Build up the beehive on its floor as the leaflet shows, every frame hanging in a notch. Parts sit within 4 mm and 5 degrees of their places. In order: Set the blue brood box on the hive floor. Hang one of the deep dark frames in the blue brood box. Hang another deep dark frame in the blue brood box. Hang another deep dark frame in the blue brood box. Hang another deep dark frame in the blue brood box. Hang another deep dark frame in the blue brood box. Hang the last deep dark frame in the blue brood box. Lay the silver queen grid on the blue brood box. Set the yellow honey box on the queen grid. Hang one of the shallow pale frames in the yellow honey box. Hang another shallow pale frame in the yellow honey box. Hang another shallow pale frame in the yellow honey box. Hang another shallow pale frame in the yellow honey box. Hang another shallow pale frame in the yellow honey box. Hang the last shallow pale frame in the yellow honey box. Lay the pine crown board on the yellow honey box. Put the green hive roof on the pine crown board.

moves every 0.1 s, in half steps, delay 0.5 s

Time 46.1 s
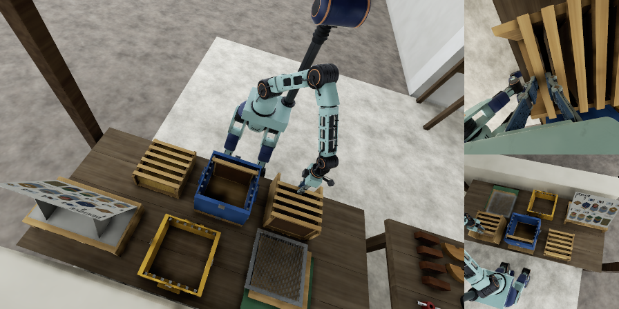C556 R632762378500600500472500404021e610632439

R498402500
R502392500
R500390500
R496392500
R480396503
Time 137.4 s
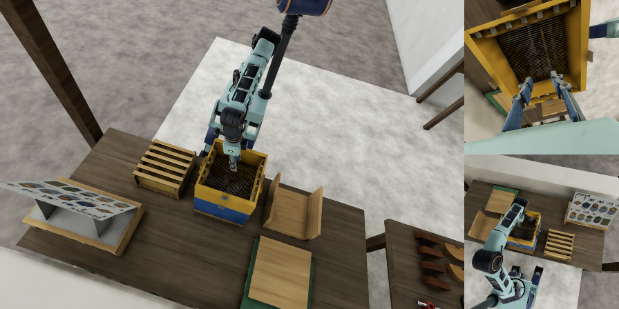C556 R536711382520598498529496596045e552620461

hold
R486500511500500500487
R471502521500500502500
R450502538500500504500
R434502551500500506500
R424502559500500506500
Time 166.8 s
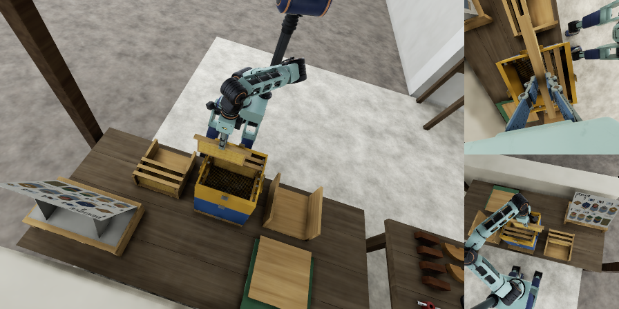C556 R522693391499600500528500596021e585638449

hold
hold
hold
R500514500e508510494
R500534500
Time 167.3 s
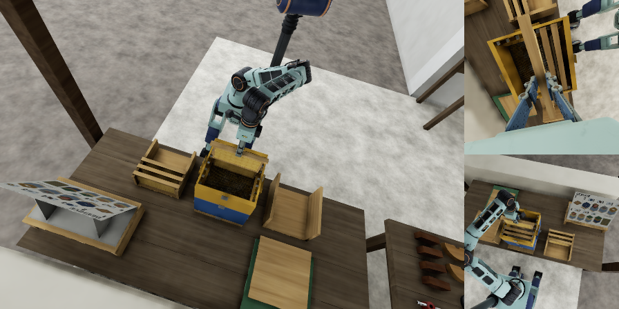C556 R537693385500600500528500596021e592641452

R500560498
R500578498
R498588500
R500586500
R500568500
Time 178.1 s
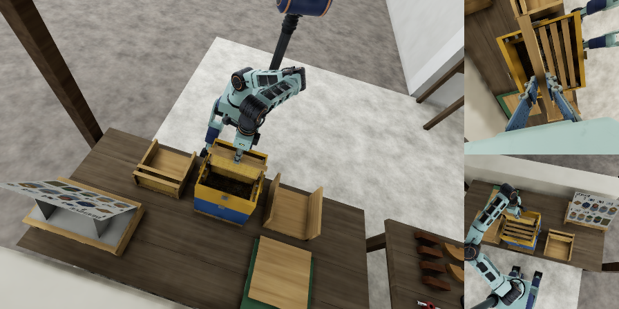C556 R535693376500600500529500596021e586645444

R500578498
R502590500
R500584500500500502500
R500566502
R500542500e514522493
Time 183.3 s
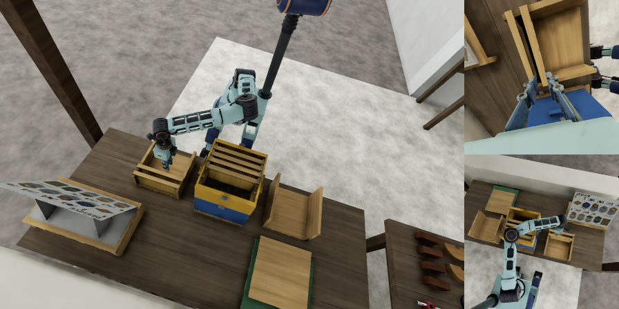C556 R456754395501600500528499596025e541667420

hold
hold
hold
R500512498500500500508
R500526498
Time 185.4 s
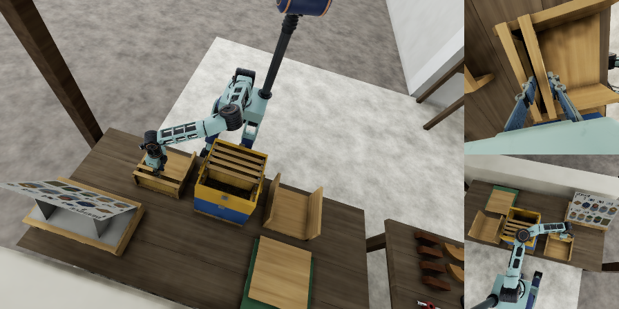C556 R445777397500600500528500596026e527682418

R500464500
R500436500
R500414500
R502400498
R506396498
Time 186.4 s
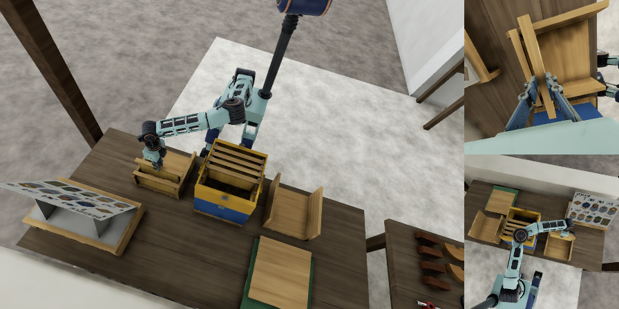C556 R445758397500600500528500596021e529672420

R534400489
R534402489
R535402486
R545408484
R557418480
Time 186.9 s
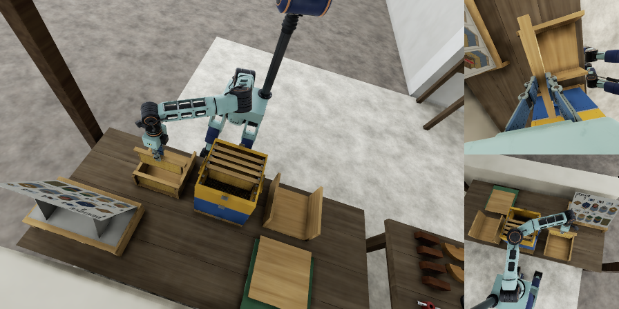C556 R450730395500600500528500596021e534659424

R571436473
R585456470
R595476466
R599490466
R601498466e568502505
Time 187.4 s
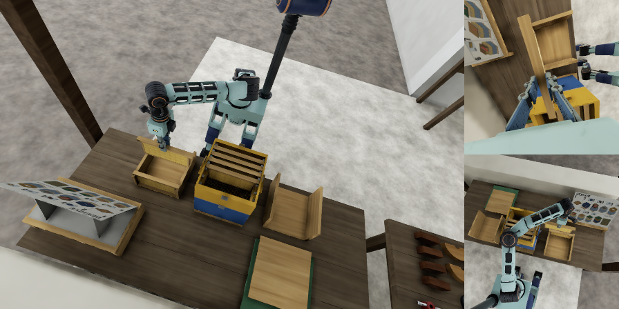C556 R461704392500600500528500596021e539649429

R601500466e566506505
R599502466
R601500464
R601500464
R599500466
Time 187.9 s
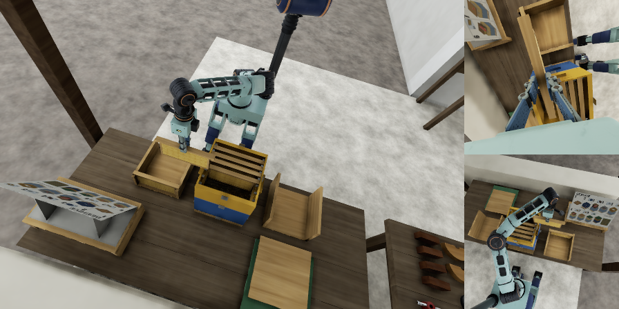C556 R484693384499600500528500596021e554644433

R595500466
R585498470
R565500477
R543500486
R522500493
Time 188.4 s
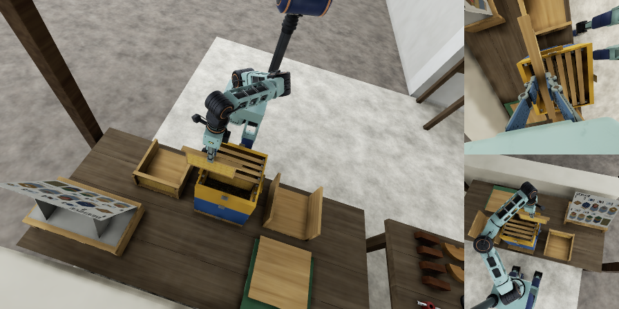C556 R511693374499600500528500596021e571646436

hold
hold
hold
hold
R500514500
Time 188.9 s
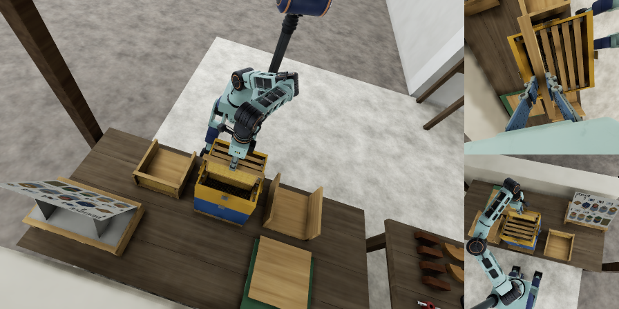C556 R531693368500600500528500596021e579647438

R500534500
R500560498
R500580498498502500500e530532493
R500588500
R500584502
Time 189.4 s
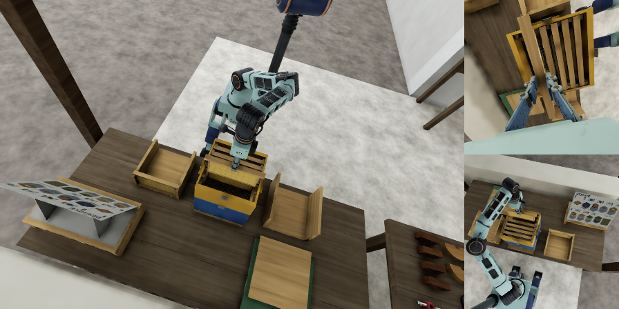C556 R532693367500600500528500596021e579647438

R500566500
R500544500
R500520500
hold
hold
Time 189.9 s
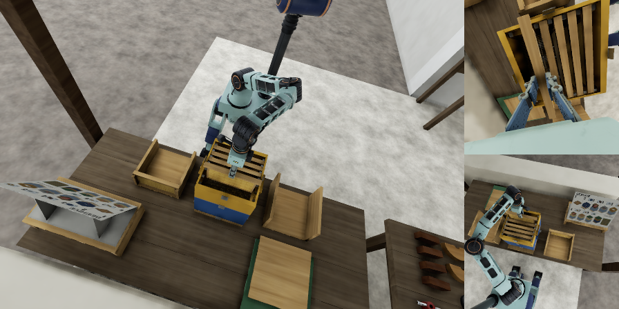C556 R532710367500600499529501596021e585654437

R500506500502498500500
R500512500
R500516500
R500516502
R500516500
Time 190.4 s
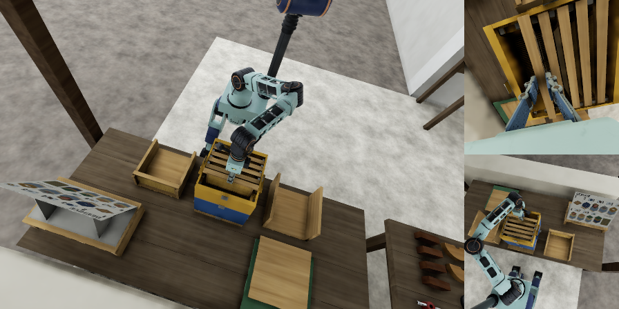C556 R532721367500600499529501596021e588657436

R500512500
R500506500
hold
hold
R500500500500500500510
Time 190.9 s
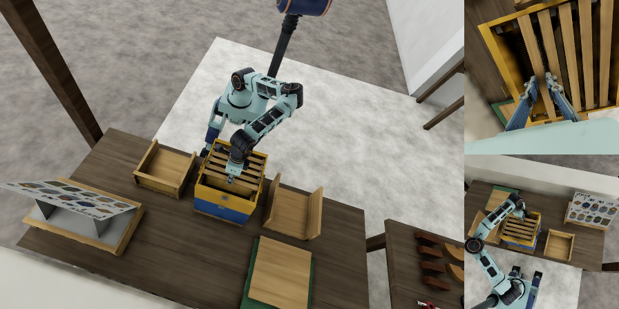C556 R532725367500600500528500596021e588658435

R500500500500500500504
hold
hold
R500490500
R500474500
R492452502
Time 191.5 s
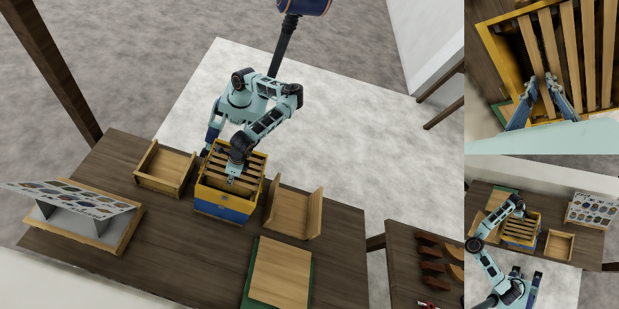C556 R532726367500600500528500596022e588659435

R478432505
R452438510
R421466517e453486484
R401492522e447496478
R395504523e443500476
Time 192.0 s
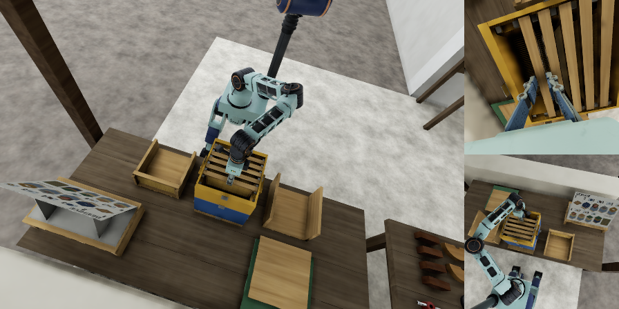C556 R532724367500600500528500596025e588658435

R395512523
R397520522
R399532522
R407544522
R413556520
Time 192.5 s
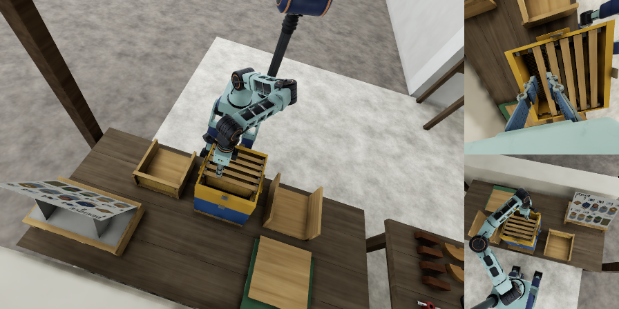C556 R516712371500600500528500596025e577653433

R417566518
R423572517
R427576517
R427578517e449544480
R427578515e447546482
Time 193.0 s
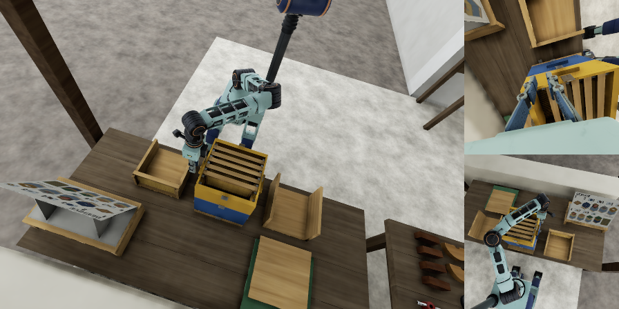C556 R489719377501600500528500596025e560655426

R427578515e443542488
R427576517e444544492
R429574517
R433572515
R442560512
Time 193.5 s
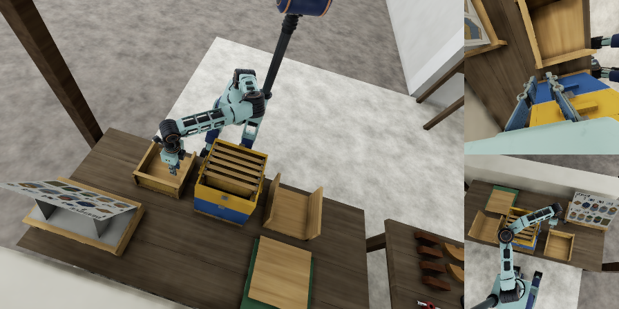C556 R467739381501600500528500596025e545665421

R460542510
R476524505
hold
R498502500
hold
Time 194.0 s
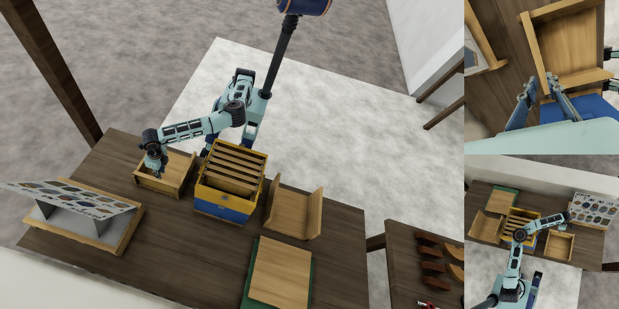C556 R448759385501600501528499596025e528677418

hold
R500512500500500500508
R500528500
R500538500
R500538498
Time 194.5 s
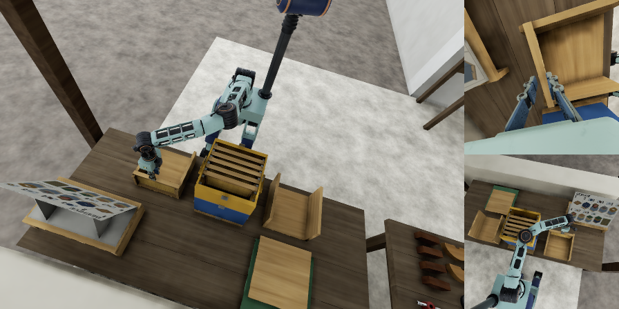C556 R442766387500600500528500596025e522681419

R500536500
R500528500
R500514500
hold
hold
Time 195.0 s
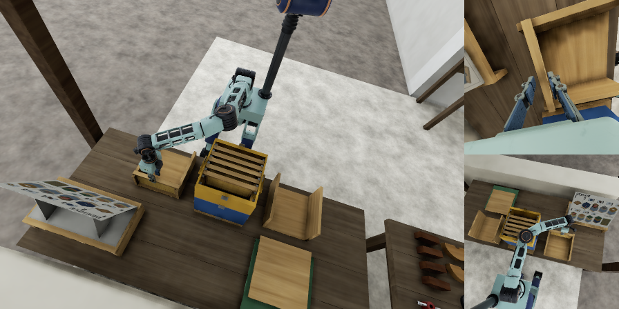C556 R442772387500600500528500596033e522684419

R500500500500500500467
hold
hold
hold
hold
hold
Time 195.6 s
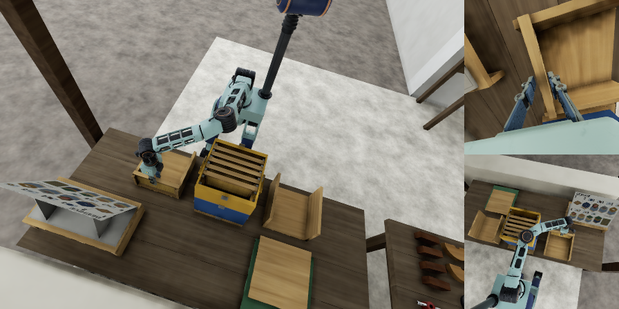C556 R442777387500600500528500596033e521687418

R500498500
R500484500
R500464500
R500436500
R500416500
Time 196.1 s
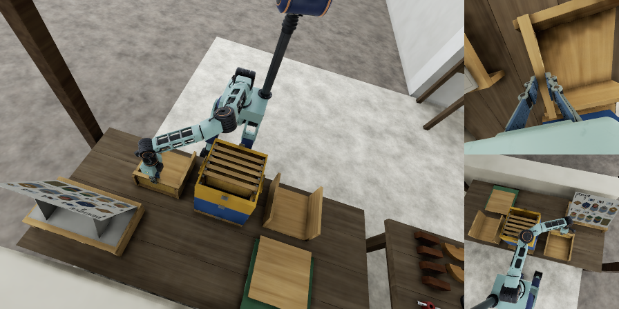C556 R442777387500600500528500596021e521687418

R504402500
R506394498
R512396495e515456511
R518396493500500500500e514458509
R526398491
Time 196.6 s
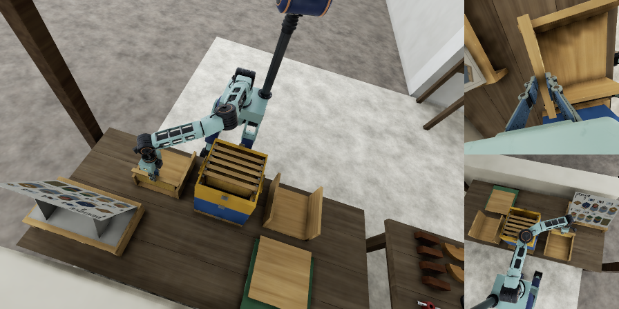C556 R442767387500600500528500596021e522683419

R530398491
R532400491
R534400489
R536400488
R536404488
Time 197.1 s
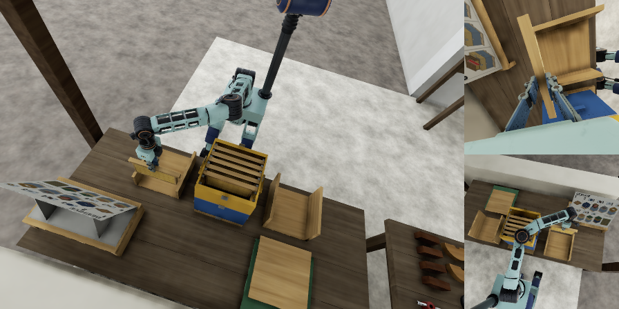C556 R445739385500600500528500596021e525670421

R543410486
R557416482
R573436475
R587456470
R595476468
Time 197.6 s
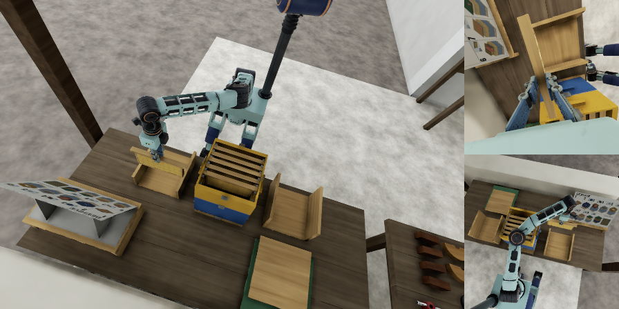C556 R454711383499600500528500596021e529658426

R601490468
R601498468e572500501
R601500468e568504501
R601500466
R601500466
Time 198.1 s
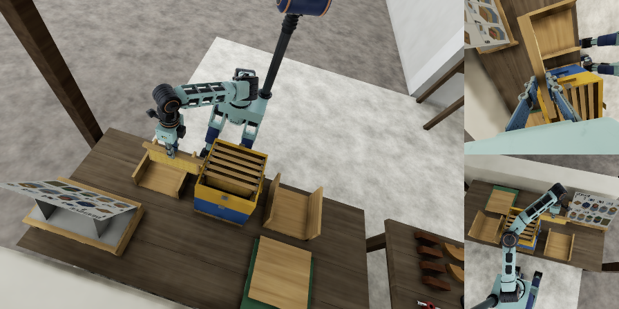C556 R473694377500600500528500596021e537650429

R601500468
R599500468
R595500470
R587500472
R565500479
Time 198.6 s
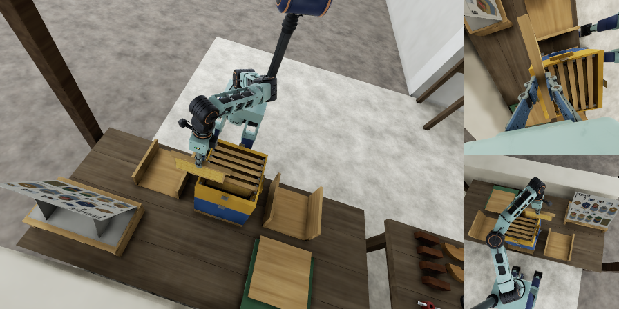C556 R500693368500600500528500596021e556649430

R543500484
R522500491
hold
hold
hold
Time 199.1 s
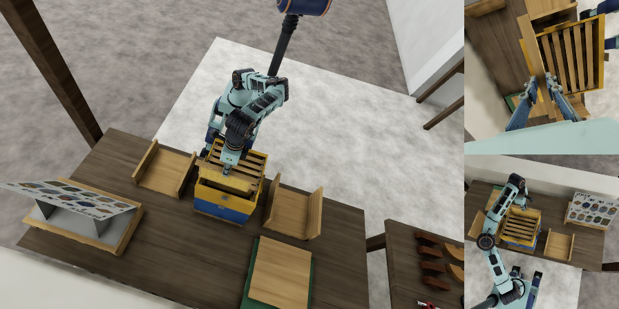C556 R526693360499600500528500596021e568650432

hold
R500514500
R500534500
R500560500
R500578500
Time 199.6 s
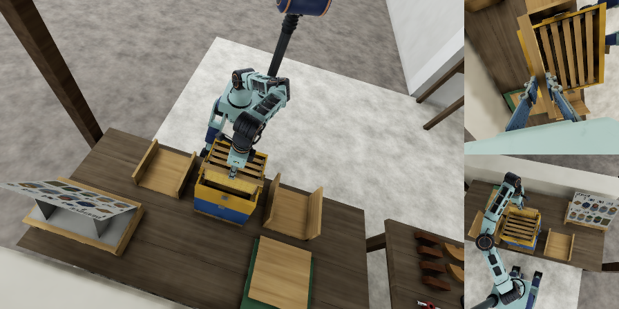C556 R530693358500600500528500596021e570651432

R500588500
R500584500e532536493
R500566500
R500544500
R500520500
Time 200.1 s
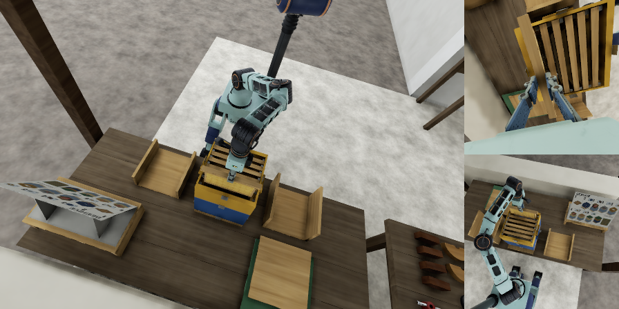C556 R530703358500600500528500596021e573652432

hold
R500500502
hold
R500500500
R500506500
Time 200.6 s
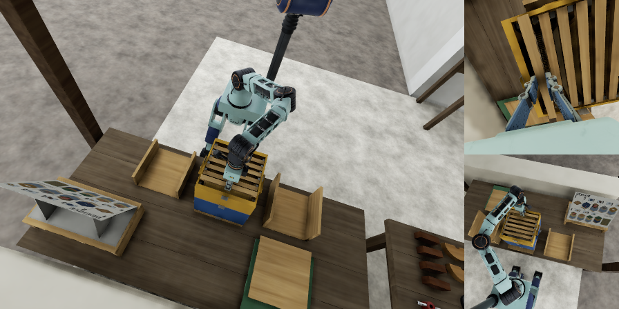C556 R530720358500600500528500596021e580660430

R500512500
R502516502
R502516502
R500516500
R498514500
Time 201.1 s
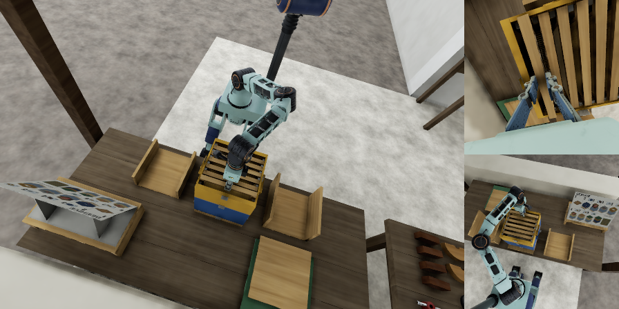C556 R530721358500600500528500596021e580660430

hold
hold
hold
R500500498500500500510
R500500500500500500504
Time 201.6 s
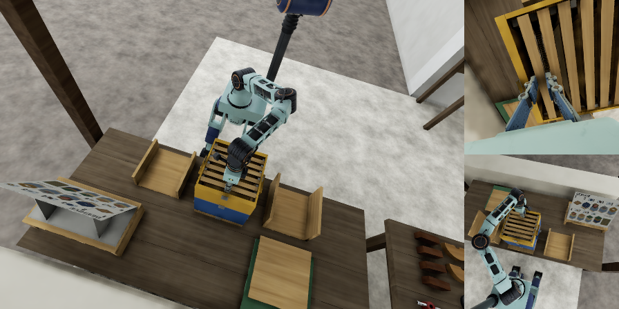C556 R530725358500600500528500596021e581662430

R500500500
hold
R500492500
R500480500
R500464500
R500450500
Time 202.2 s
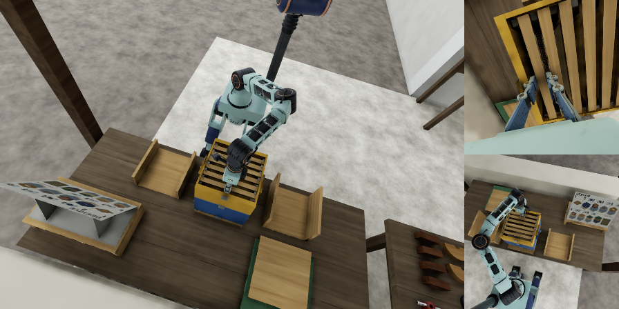C556 R530726358500600500528500596025e581662429

R500448502
R500458500
R500474500
R498488500
hold
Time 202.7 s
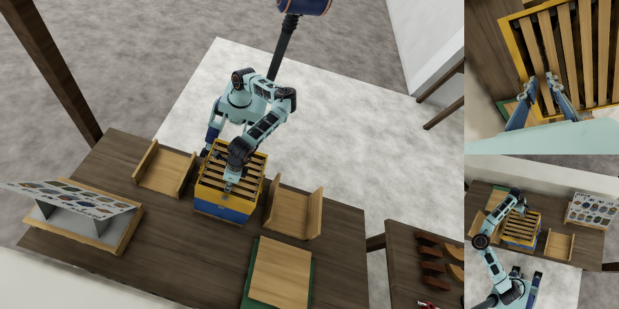C556 R530722358500600500528500596025e581660430

R500500500
hold
hold
B501502500
B501504500
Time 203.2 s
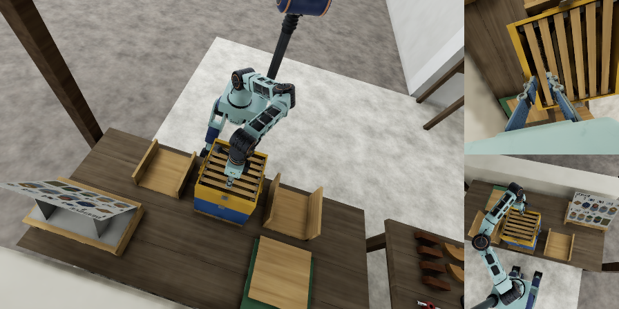C556 R530712358500600500528500596025e578657431

B501506500
B501508500
B501510500
B501512500
B501514500
B502516500
B502518500
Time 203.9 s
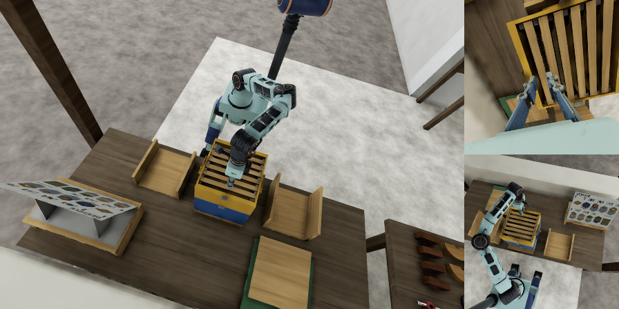C556 R531712358500600500528500596025e579657430

B502520500
B502522500
B503523500
B503525500
B503526500
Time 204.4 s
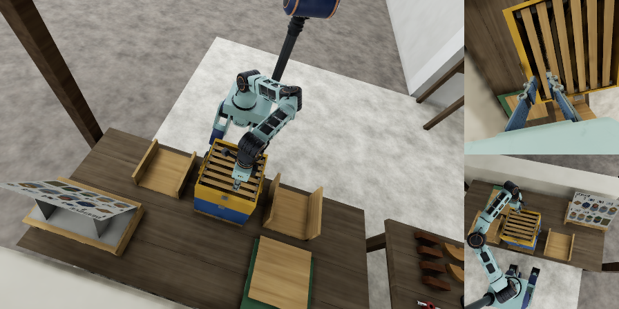C556 R537712355500600500528500596025e586657427

B503528500
B503529500
B503531500
B504532500
B504534500
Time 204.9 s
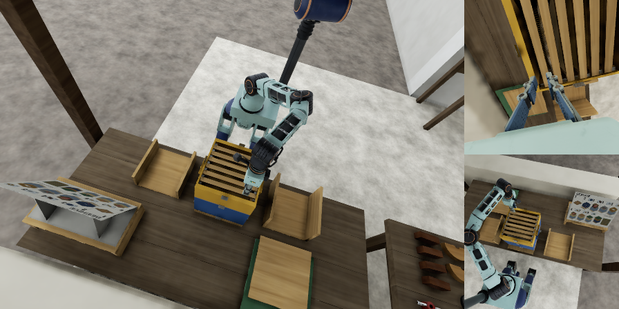C556 R549712350500600500528500596025e597657423

B504535500
B504535500
B504536499
B504537499
B504538500
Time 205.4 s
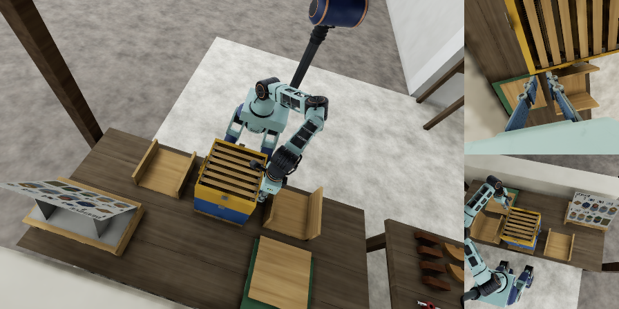C556 R564712344500600500528500596025e612657417

B504538500
B504540500
B504540500
B505540500
B505540500
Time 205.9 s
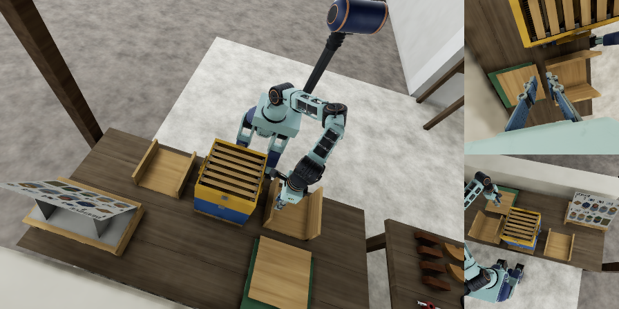C556 R582712337500600500528500596025e630657409

B504540500
B504541500
B504541500
B505540500
B505540500
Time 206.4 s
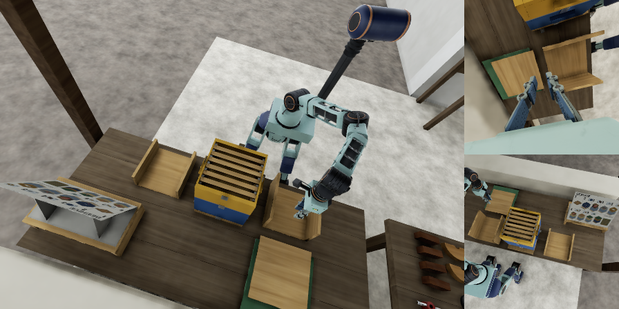C556 R602712328500600500528500596025e650657401

B504540500
B504539500
B504538500
B504538500
B504537500
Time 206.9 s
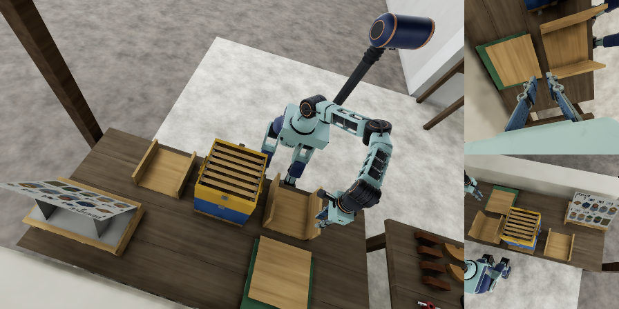C556 R623712320500600500528500596025e671657392

B504537500
B504535500
B504534499
B504533499
B504532500
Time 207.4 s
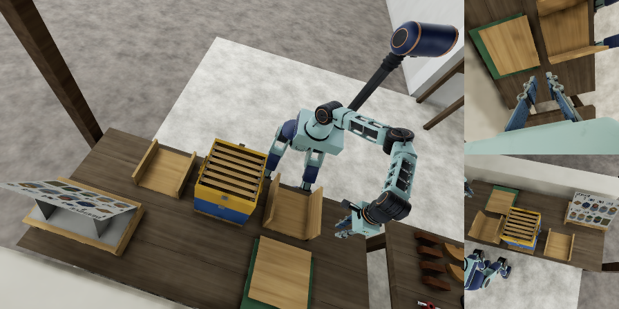C556 R642712312500600500528500596025e691657384

B503531500
B503529500
B503527500
B503526500
B503525500
